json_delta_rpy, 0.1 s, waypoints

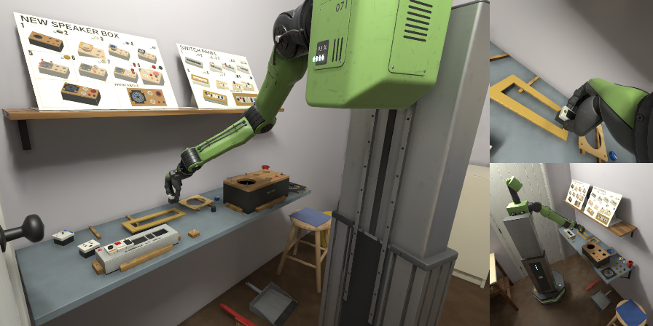R 305 -632 874, 0 -16 -99, 36 -92 15, 18, tips 15 31 124, 24 63 125, 7 64 125, -10 43 55. Base. Camera 455 365 1271, -41 -88 -25, -91 42 3

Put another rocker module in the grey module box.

{"arm": {"position": {"x": 7.7, "y": -4.0, "z": 1.7}, "rotation": {"roll": 0.8, "pitch": -1.9, "yaw": -8.5}, "grip": 0.04, "thumb": {"thumb_x": 4.6, "thumb_y": 31.9, "thumb_z": -14.0}, "index": {"index_x": -3.2, "index_y": -16.8, "index_z": -6.0}, "middle": {"middle_x": -1.2, "middle_y": -15.0, "middle_z": -7.0}, "ring": {"ring_x": 0.0, "ring_y": -0.8, "ring_z": 0.7}}}
